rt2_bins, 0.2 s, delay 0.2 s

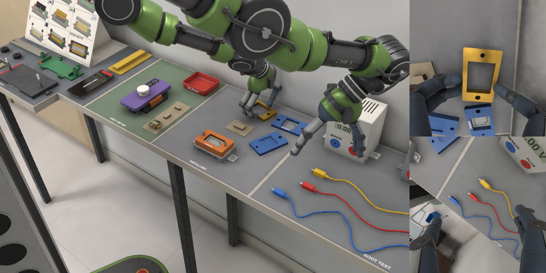R 581 -238 133, -14 1 -99, 93 -34 -14, 126, tips 0 -75 146, 12 74 147, -12 74 147. L 618 97 9, 0 0 -100, 98 21 0, 49, tips 0 34 131, 12 -33 132, -12 -33 131. Base. Camera 52 -788 807, 30 70 -65, 89 -44 -7

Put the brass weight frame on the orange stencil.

0 128 128 128 128 128 128 0 128 128 128 128 128 128 128 128 128 128 128 128 128 128 128 172 128 124 127 128 132 127 128 132 127 128 128 128
